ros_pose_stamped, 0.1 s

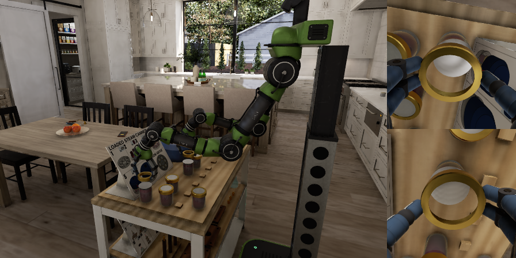R 564 46 952, -2 -1 -100, -96 -29 2, 64, tips 0 -40 145, 12 42 147, -12 41 147. L 646 380 952, -2 0 -100, 100 6 -2, 64, tips 0 41 145, 12 -40 146, -12 -41 147. Base. Camera 16 1293 1516, 36 -88 -29, -92 -38 0
right_pose: {position: {x: 0.5635, y: 0.0459, z: 0.9522}, orientation: {x: 0.803, y: -0.595, z: -0.006, w: 0.010}}
right_gripper: {position: 0.0643}
right_thumb: {thumb_x: 0.0000, thumb_y: -0.0396, thumb_z: 0.1446}
right_index: {index_x: 0.0115, index_y: 0.0421, index_z: 0.1466}
right_middle: {middle_x: -0.0115, middle_y: 0.0414, middle_z: 0.1466}
left_pose: {position: {x: 0.6464, y: 0.3801, z: 0.9518}, orientation: {x: -0.685, y: -0.729, z: 0.007, w: 0.008}}
left_gripper: {position: 0.0642}
left_thumb: {thumb_x: 0.0000, thumb_y: 0.0406, thumb_z: 0.1447}
left_index: {index_x: 0.0115, index_y: -0.0404, index_z: 0.1464}
left_middle: {middle_x: -0.0115, middle_y: -0.0410, middle_z: 0.1466}
base: {forward: 0.0000, left: 0.0000, turn_left: 0.000}

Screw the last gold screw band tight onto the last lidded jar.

right_pose: {position: {x: 0.5667, y: 0.0470, z: 0.9276}, orientation: {x: 0.803, y: -0.595, z: -0.006, w: 0.010}}
right_gripper: {position: 0.0493}
right_thumb: {thumb_x: 0.0000, thumb_y: -0.0091, thumb_z: 0.1368}
right_index: {index_x: 0.0115, index_y: 0.0162, index_z: 0.1417}
right_middle: {middle_x: -0.0115, middle_y: 0.0165, middle_z: 0.1417}
left_pose: {position: {x: 0.6489, y: 0.3806, z: 0.9272}, orientation: {x: -0.685, y: -0.729, z: 0.007, w: 0.008}}
left_gripper: {position: 0.0498}
left_thumb: {thumb_x: 0.0000, thumb_y: 0.0106, thumb_z: 0.1377}
left_index: {index_x: 0.0115, index_y: -0.0145, index_z: 0.1414}
left_middle: {middle_x: -0.0115, middle_y: -0.0151, middle_z: 0.1416}
base: {forward: 0.0001, left: -0.0001, turn_left: 0.000}
